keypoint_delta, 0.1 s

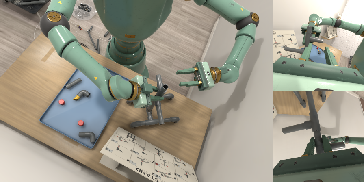R 171 637 244, 86 50 13, -15 0 99, 25. L 256 606 306, -99 0 -15, -15 0 99, 42. Base. Camera 921, 12 92 37, 99 -12 0

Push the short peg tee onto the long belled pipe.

R500506499497499526504499476 L500500500 B500500500
